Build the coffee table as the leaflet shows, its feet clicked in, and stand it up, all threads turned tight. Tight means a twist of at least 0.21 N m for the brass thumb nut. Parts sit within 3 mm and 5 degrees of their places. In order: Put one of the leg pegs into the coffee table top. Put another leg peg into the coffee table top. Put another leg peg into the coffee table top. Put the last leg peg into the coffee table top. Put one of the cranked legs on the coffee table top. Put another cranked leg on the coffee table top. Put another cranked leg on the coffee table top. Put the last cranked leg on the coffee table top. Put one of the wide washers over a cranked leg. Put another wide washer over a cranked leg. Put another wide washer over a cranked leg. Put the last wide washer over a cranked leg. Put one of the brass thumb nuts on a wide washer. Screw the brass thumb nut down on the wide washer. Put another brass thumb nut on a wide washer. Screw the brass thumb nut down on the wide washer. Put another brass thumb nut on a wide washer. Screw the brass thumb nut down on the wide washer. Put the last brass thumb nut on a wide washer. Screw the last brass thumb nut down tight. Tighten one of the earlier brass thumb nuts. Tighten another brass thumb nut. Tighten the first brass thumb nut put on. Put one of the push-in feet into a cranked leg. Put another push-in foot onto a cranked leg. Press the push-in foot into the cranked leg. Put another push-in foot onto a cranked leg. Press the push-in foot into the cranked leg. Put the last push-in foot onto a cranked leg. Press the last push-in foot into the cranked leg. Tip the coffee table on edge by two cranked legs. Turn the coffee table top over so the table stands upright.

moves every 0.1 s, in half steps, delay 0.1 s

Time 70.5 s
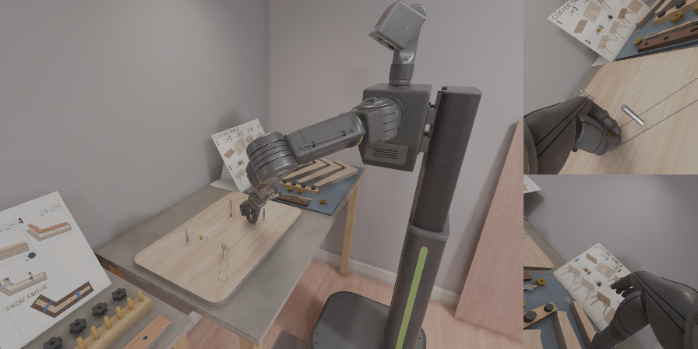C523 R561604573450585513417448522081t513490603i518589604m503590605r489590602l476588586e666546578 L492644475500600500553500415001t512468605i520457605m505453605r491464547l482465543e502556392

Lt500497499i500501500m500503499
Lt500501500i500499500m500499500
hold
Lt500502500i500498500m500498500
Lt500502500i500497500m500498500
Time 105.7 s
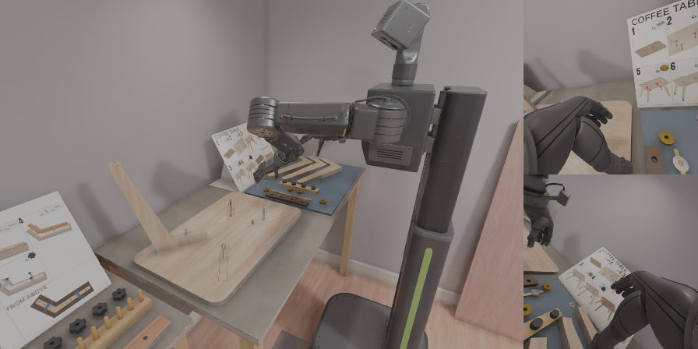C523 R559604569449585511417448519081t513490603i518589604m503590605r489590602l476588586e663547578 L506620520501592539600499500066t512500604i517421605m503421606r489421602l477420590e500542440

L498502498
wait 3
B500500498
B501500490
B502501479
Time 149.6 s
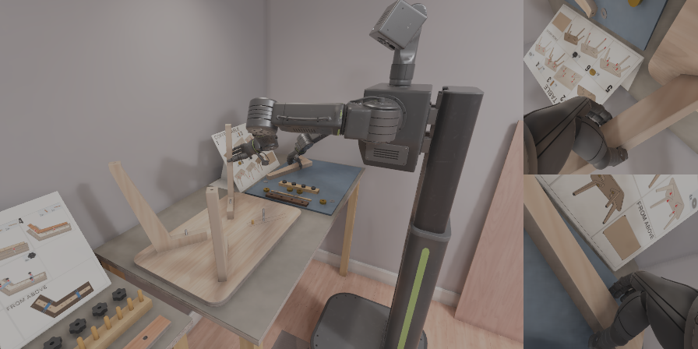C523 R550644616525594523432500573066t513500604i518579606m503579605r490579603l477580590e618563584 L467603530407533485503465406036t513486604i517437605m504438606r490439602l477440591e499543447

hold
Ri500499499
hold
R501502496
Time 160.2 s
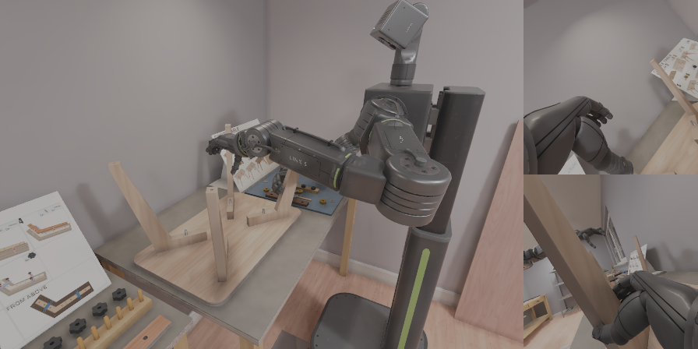C523 R525618490526530408414465464043t513510604i517565605m503565605r490566603l476561592e599598556 L475566430465585539557552436067t512501605i517421606m503421605r489421602l477420590e556554346

hold
hold
hold
hold
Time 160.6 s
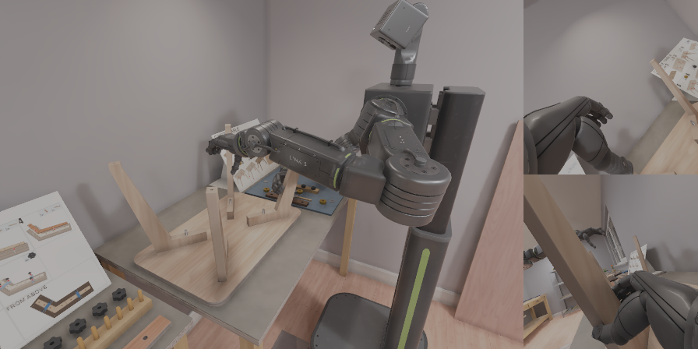C523 R525618490526530408414465464043t513510604i517565605m503565605r490566603l476561592e599598556 L475566430465585539557552436067t512501605i517421606m503421605r489421602l477420590e556554346

hold
R500500498
hold
hold
hold
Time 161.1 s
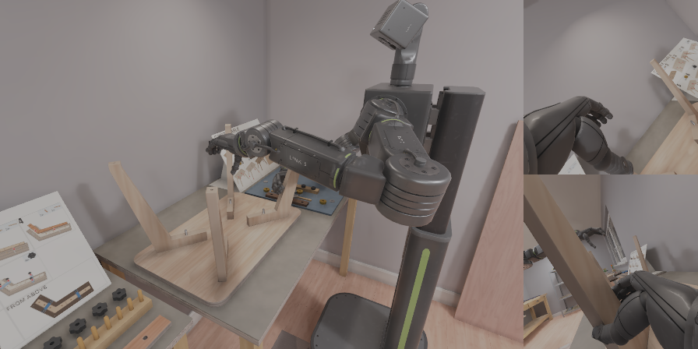C523 R525618490526530408414465464043t513510604i517565605m503565604r490566603l476561592e599598556 L475566430465585539557552436067t512501605i517421606m503421605r489421602l477420590e556554346

R501502496t501528494i500484496m501492498
Rt500512499i500493499m500497499r500498500
R499504496t500499500i500501500m500501500r500501500
Rt500499500i500501500l500501500
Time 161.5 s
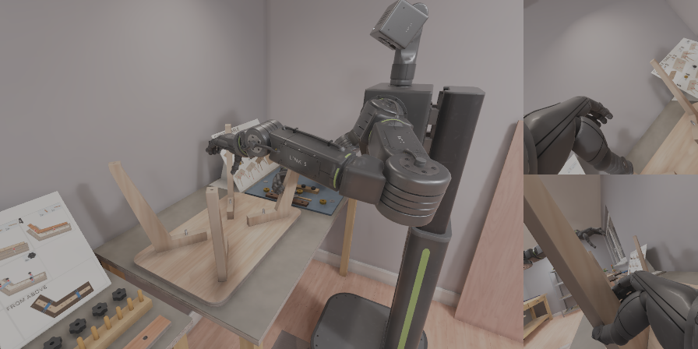C523 R525618489526530408414465464044t513509605i517565605m503566605r490566603l476561592e599598556 L475566430465585539557552436067t512501605i517421606m503421605r489421602l477420590e556554346

Rt500499500i500502500m500502500r500502500l500503500
Rt500499500i500502500m500502500r500503500l500504500
Rt500496499i500504500m500504500r500505500l500506500
Rt500493500i500509500m500510501r500509500l501512499
Rt499492500i500510500m500510501r500510499l501513499
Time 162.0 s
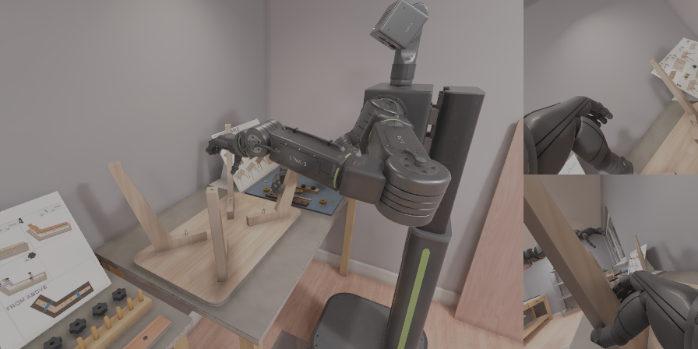C523 R525618489526530408413465464052t513505604i517570605m503570605r490571603l476567592e599598556 L475566430465585539557552436067t512501605i517421606m503421605r489421602l477420590e556554346

R500502498t499495500
Rt500499500
Rl500502499
Rt500501500
hold
Rl500500501
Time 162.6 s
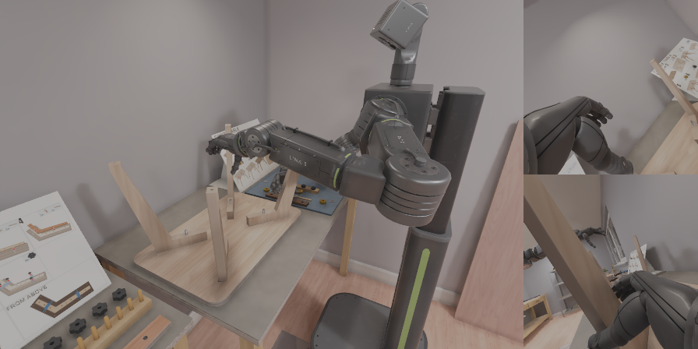C523 R525618490526530408413465464066t513500604i517578605m503579606r490579602l477579590e599598556 L475566430465585539557552436067t512501605i517421606m503421605r489421602l477420590e556554346

Rl500499501
R500500498l499500500
R496496509l500501500
R492492527
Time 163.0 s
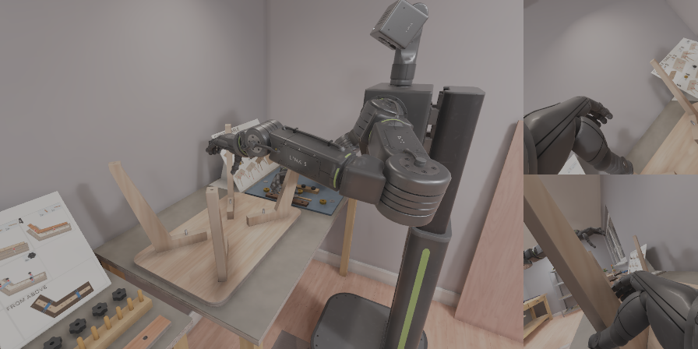C523 R525618490526530408413465464066t513500604i517578605m503579606r490579602l477578591e599598556 L475566430465585539557552436067t512501605i517421606m503421605r489421602l477420590e556554346

R486486548
R484482564502500498500
R502474584508502490500
R531468601517506477500e560438584
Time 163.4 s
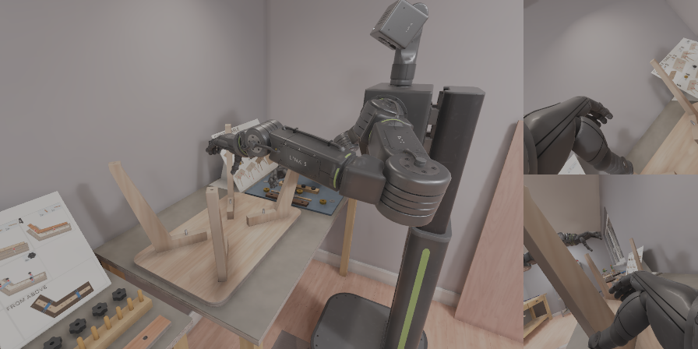C523 R523616499526531409413466464066t513500604i517578605m503579606r490579602l477580590e599596558 L475566430465585539557552436067t512501605i517421606m503421605r489421602l477420590e556554346

R559474615527508469500
R575486618532510466500
R581502620533510470500 L500502492
R583514620534510477500
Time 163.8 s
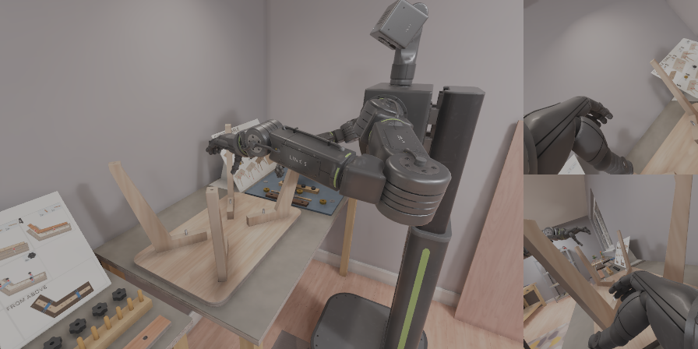C523 R534612521527542413407490466066t513500604i517578605m503579606r490579602l477580590e612582575 L475566430465585539557552436067t512501605i517421606m503421605r489421602l477420590e556554346

R583522618533510480500e601434546
R585528617534512485500e599438536
R588532613535514487500e600436528
R593536610537516490500
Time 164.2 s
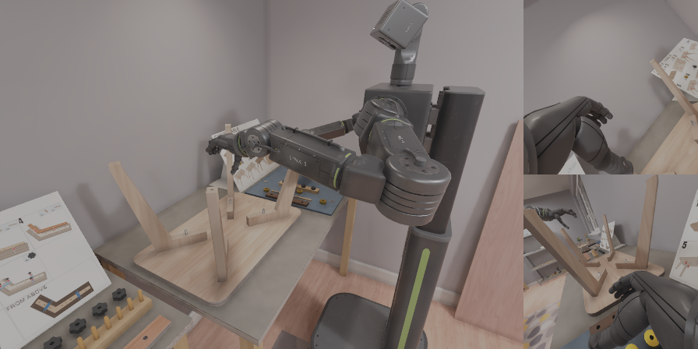C523 R546616540526553420404504472066t513500604i517578605m503579606r490579602l477580590e624574580 L475566430465585539557552436067t512501605i517421606m503421605r489421602l477420590e556554346

R598536603539518490500
R604534596541520492500
R612530586544522493500
R623526576548526496500
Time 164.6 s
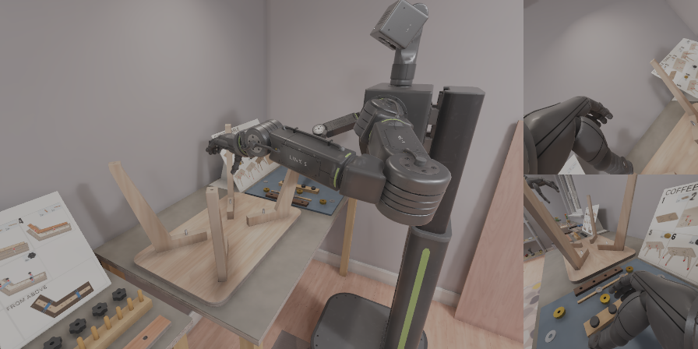C523 R566623561519572433402514488066t513500604i517578605m503579606r490579602l477580590e646560583 L475566430465585539557552436067t512501605i517421606m503421605r489421602l477420590e556554346

R631520555550530496500
R638514536552534497500
R641506512554536497500
R639500489553538499500e576362443
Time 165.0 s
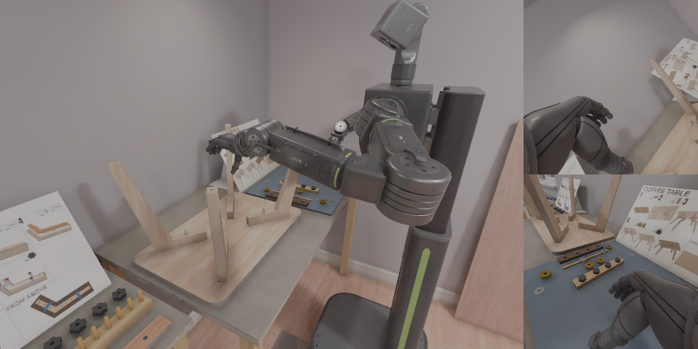C523 R586627569510587452402516509066t513500604i517578605m503579606r490579602l477580590e661546579 L475566430465585539557552436067t512501605i517421606m503421605r489421602l477420590e556554346

R615496470543532499500e552386448
R589492466533524499500e550430447
R564490469525520499500
R550492468522516501500
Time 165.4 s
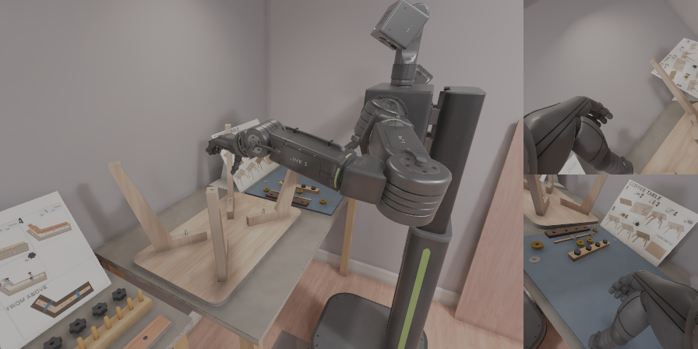C523 R608625569503597476406511532066t513500604i517578605m503579606r490579602l477580590e678525565 L475566430465585539557552436067t512501605i517421606m503421605r489421602l477420590e556554346

R552496468520516500500
R573492467526522502500e581502391
R601488458535530501500e596504330
R595490459532528503500
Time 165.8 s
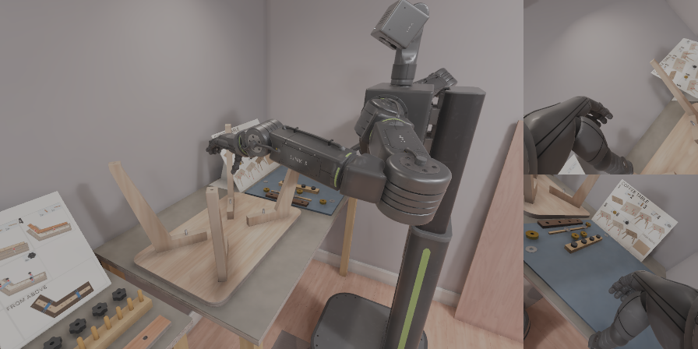C523 R618623566500599489410505543066t513500604i517578605m503579606r490579602l477580590e689528552 L475566430465585539557552436067t512501605i517421606m503421605r489421602l477420590e556554346

R558496469520518502500
R522502484
hold
hold
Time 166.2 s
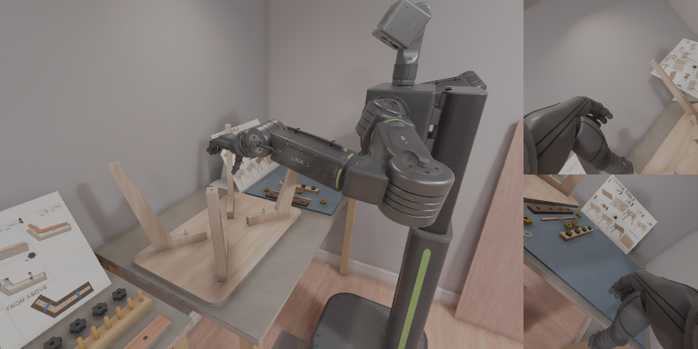C523 R629622563498600501415498553066t513500604i517578605m503579606r490579602l477580590e700530527 L475566429465585539557552436067t512501605i517421606m503421605r489421602l477420590e556554346

hold
hold
Rt500499500i500502500m501494499r499498500
Rt500495500i498506500m501477491r499485497l501492502
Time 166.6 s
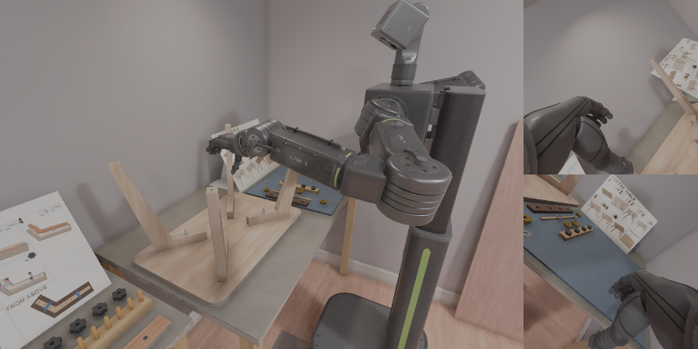C523 R629622563499600501415499553066t513500604i517579605m503577605r490579602l477580590e700530527 L475566429465585539557552436067t512501605i517421606m503421605r489421602l477420590e556554346

Rt500492500i496509499m501465476r501463483l503469500
Rt500491499i496508498m501467465r502458463l506454481
Rm502481470r502472462l504463462
Rl502484464
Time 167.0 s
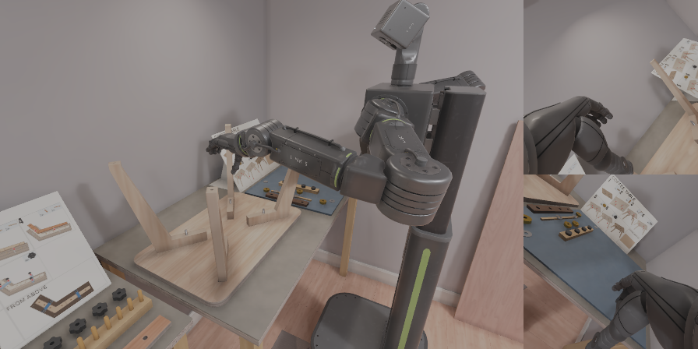C523 R629622563499600501415499553059t513490604i513587605m505538572r491534568l482533572e700530527 L475566430465585539557552436067t512501605i517421606m503421605r489421602l477420590e556554346

hold
Rm500500495r500500497l500502494
R490498490r500500496l500501496
R490492490e493482521 L497496493e492488500
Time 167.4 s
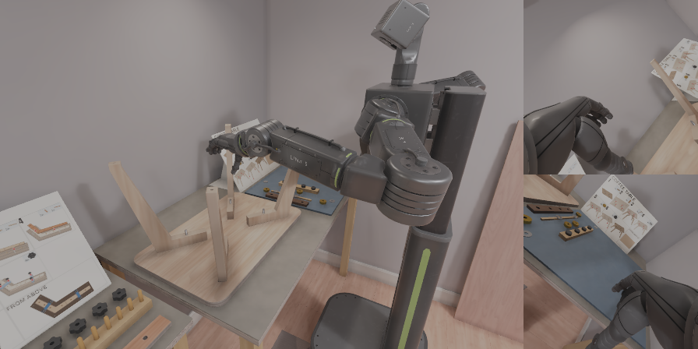C523 R629622563499600501415499553059t513490603i513586605m505537564r492533559l482533552e700530527 L475566429465585539557552436067t512501605i517421606m503421605r489421602l477420590e556554346

R490478490e493470521 L497482493e492474500
R490462488e493454521 L497466493e491460502
R488446487e493438521 L495452493e491446502
R488434487r500501499e491426521 L495440493e489438502
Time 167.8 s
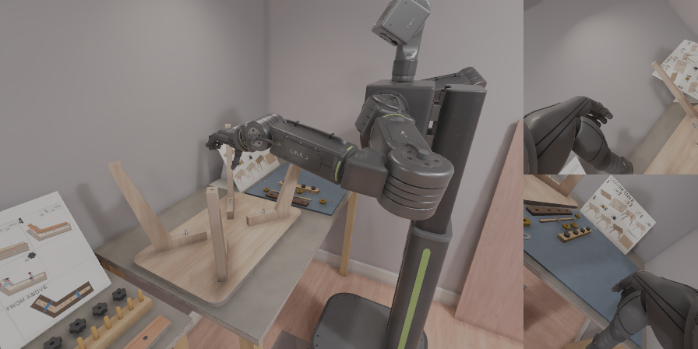C523 R630618563499600501415499553059t513490603i513586605m505537562r492533556l482533550e700526527 L475562430465585539557552436067t512501605i517421606m503421605r489421602l477420590e556551346

R486434487e491424523 L495438493e489436502
R485438486e491430523 L495444493e492438500
R483442484e491436523 L496452491e492442500
R481446482e493442521 L496456491e492446500
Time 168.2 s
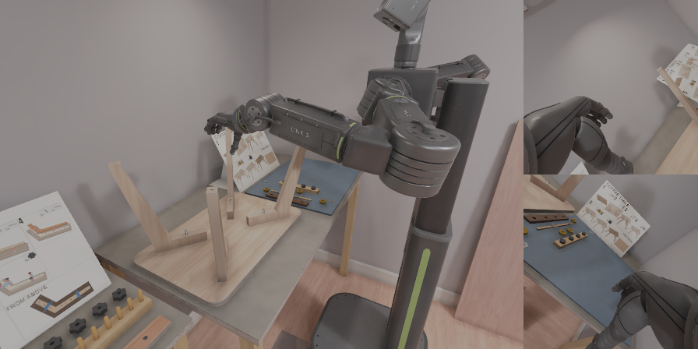C523 R630608564500600501415499553059t513490603i513586605m505537562r492534555l482533550e700515527 L475551430465585539557552436067t512501605i517421606m503421605r489421602l477420590e556541346

R481448482e493442523 L495456493e492446500
R479448481e493442523 L497456493e491446502
R479448481e493442523 L497456493e492448500
R479450481e493444523 L497458493e492450500
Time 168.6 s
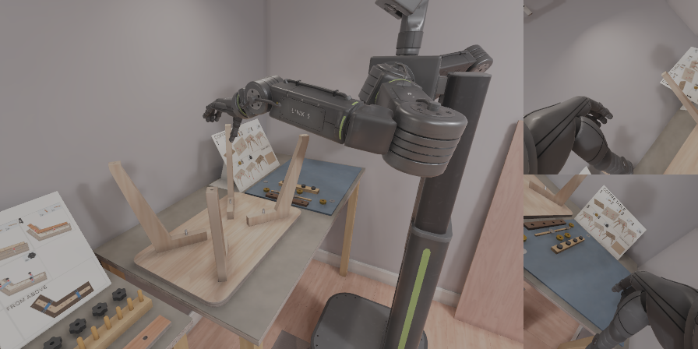C523 R631599564500600501415499553059t513490603i513586605m505537562r492534555l482533550e700505527 L475542430465585539557552436067t512501605i517421606m503421605r489421602l477420590e556531346

R480450479e493444523 L495460493e491450502
R478448479e493444523 L496458491e491446502
R478452479497496505500e493448525 L496462491e492446500
R479462481e495458525 L496472491e494450501
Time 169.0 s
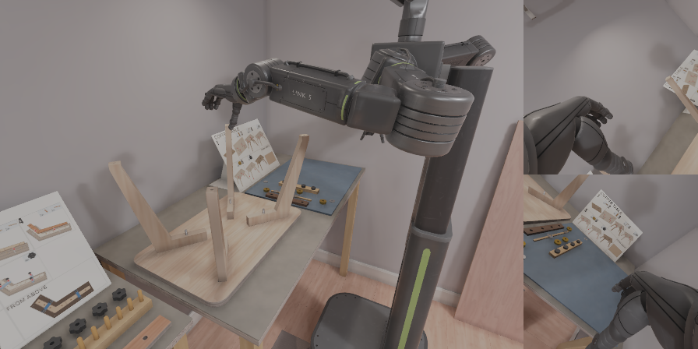C523 R631592564500600501416499554059t513490603i513586605m505537562r492534555l482533550e700499527 L475535430465585539557552436067t512501605i517421606m503421605r489421602l477420590e556525346

Re495472525
hold
R488498487
hold
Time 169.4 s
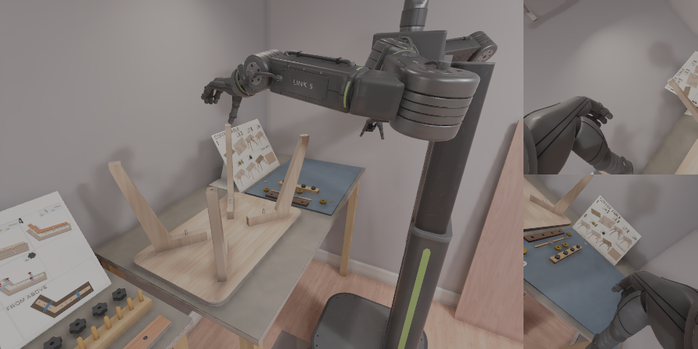C523 R629588563498600500415498553059t513490603i513586605m505537562r492534555l482533550e700496527 L475532429465585539557552436067t512501605i517421606m503421605r489421602l477420590e556519346

hold
B500500501
B502503508
B505507520
B509511534
B511516546
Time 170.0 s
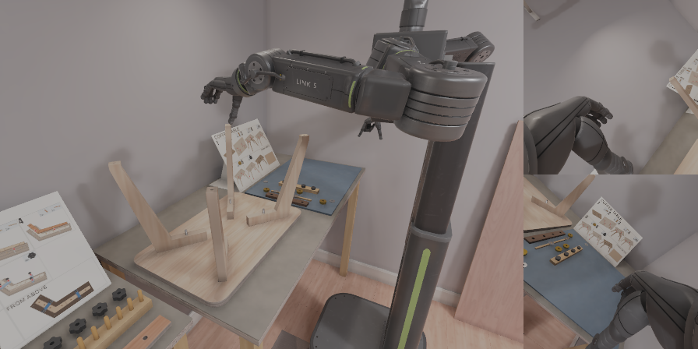C523 R626588563498600500414498550059t513490603i513586605m505537562r492534555l482533550e697496528 L475531425464585538558552438067t512501605i517421606m503421605r489421602l477420590e558519344

B514520557
B515522565
B516524570
B517525573
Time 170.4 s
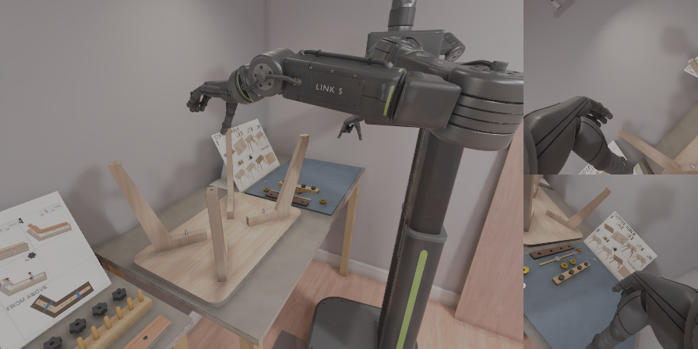C523 R598588560499600500407499536059t513490603i513586605m505537562r492534555l482533550e675496537 L472532398458585531568552448067t512501605i517421606m503421605r489421602l477420590e568519332

B518526575
B517528575
B515524567
R485512513500500498500 L481504514 B514519558
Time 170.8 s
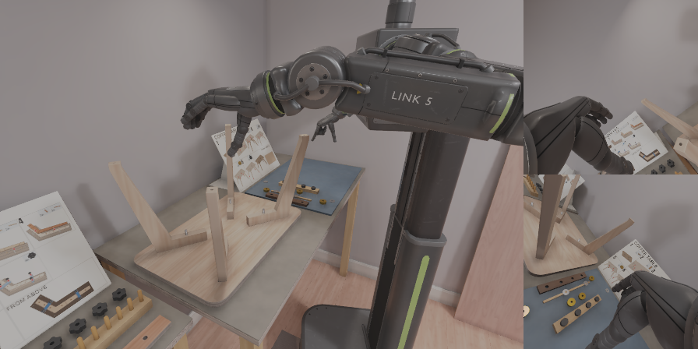C523 R565586543497600499401497513059t513490603i513586605m505537562r492534555l482533550e642496545 L479532359452585522577553465067t512501605i517421606m503421605r489421602l477420590e583518318

B512515548
R506502501502502500500 L505498503 B509512537
B506508525
B502504512
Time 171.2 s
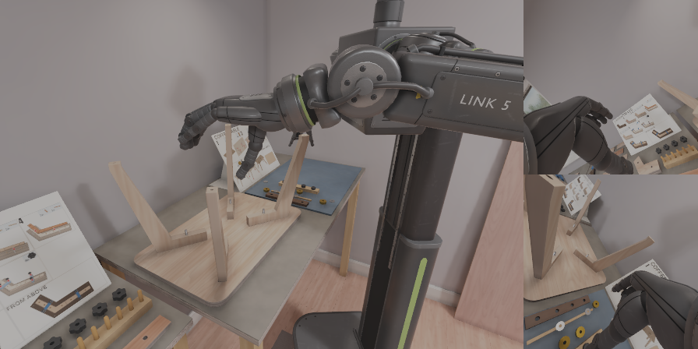C523 R541587533498600499400498497059t513490603i513586605m505537562r492534555l482533550e619496544 L484532338450586514582552477067t512501605i517421606m503421605r489421602l477420590e595518310

hold
L494502501500502500500
R496504499 L496502501
hold
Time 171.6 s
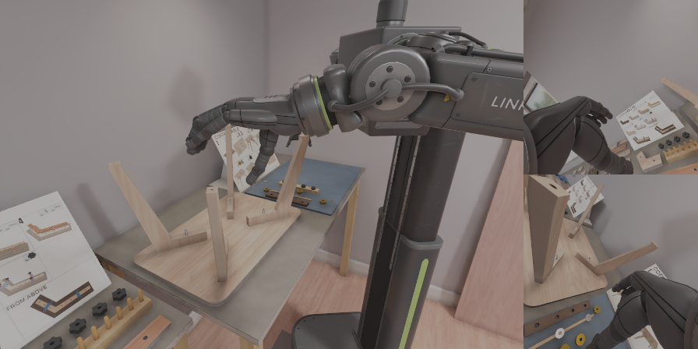C523 R540587531498600499400498496059t513490603i513586605m505537562r492534555l482533550e616497544 L487532335450585513583552478067t512501605i517421606m503421605r489421602l477420590e597518309

hold
hold
hold
hold
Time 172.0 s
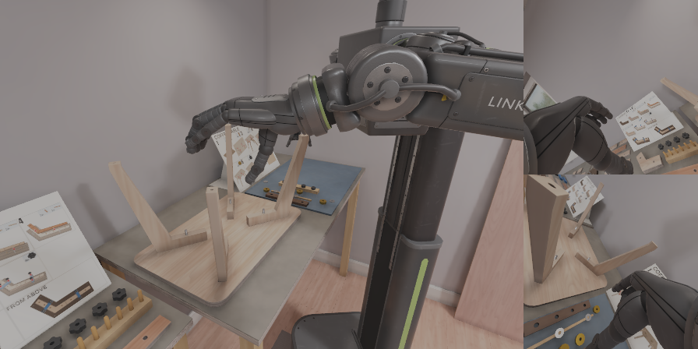C523 R540587531498600499400498496059t513490603i513586605m505537562r492534555l482533550e617497544 L486532335450585513582552478067t512501605i517421606m503421605r489421602l477420590e597518309

hold
R480546524497494485500t500504501i499495500 L497504495
R465588550496488472500t500508500i499489493
R447622566494482462500t500511497i500489491
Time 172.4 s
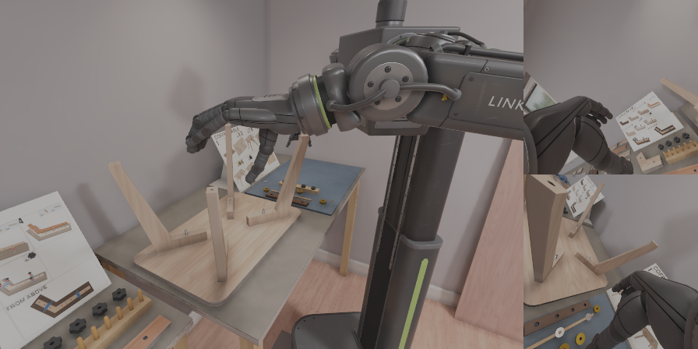C523 R539591533502600499400502494055t513492604i512582606m505537562r492534555l482533550e607497551 L487532335449585513582552478067t512501605i517421606m503421605r489421602l477420590e597518309

R436634560494482460500t500513490i501492488
R432636522495486466500t500512487i501493490
R438628485497490475500t501510490i501490495
R466596466500496490500t500506497i499501500
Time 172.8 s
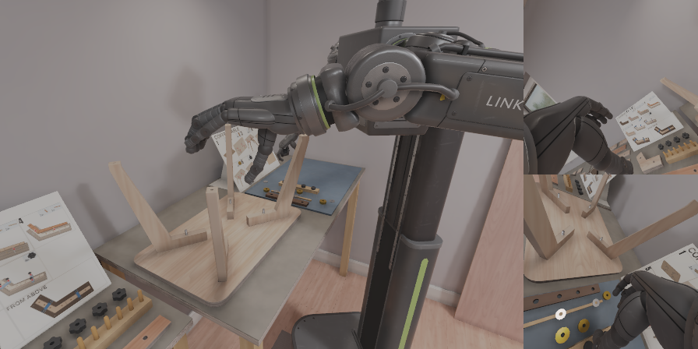C523 R529613542524597495404523484032t513508594i513568593m505537562r492534555l482533550e573506563 L486532336450585513583552478067t512501605i517421606m503421605r489421602l477420590e597518310

R497562467505502505500t500504500i500495498m500500499r500500499
R517540471507506514500t500503499i500497499m500499500r500500501e504524499
R522532472504508517500t500501498i500499498m500500501e494514499
R521530470502508519500t500502498i500499500m500500501r500500501
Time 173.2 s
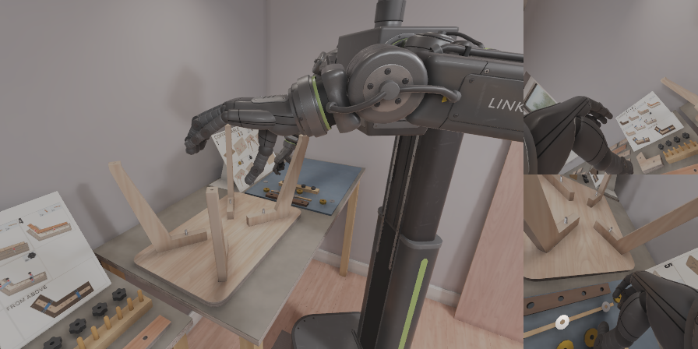C523 R528623537524597497404523485025t513513592i513564591m505537562r492534555l482533550e568512563 L486532335449585513582552478067t512501605i517421606m503421605r489421602l477420590e597518310

R517528469502508519500t500503499i501495499m500500499r500500499
R525540471503508523500t501510498i502488497m500500497r500500497l501500498
R543562472505512532500t501500500i500500501m500501500r499500500l501500500e430566483
R549572472503512531500t500499500i499504501m500500501r500500501l500500501e434590474
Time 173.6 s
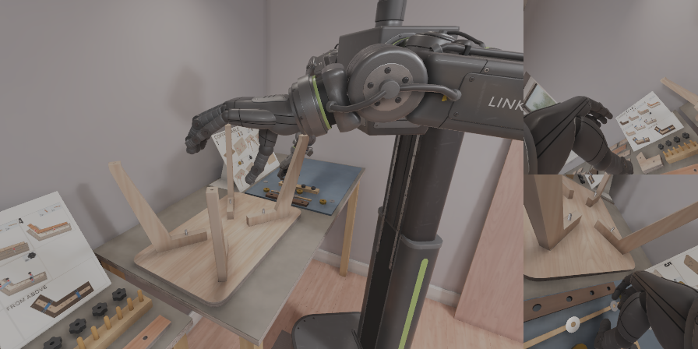C523 R532630534513599499401513490018t513517590i514559590m505536561r492534555l482533549e559516563 L486532335450585513583552478067t512501605i517421606m503421605r489421602l477420590e597518310

R534568475499508522500t500496501e461588473
R516550483e483556482
R504528493499502504500
hold
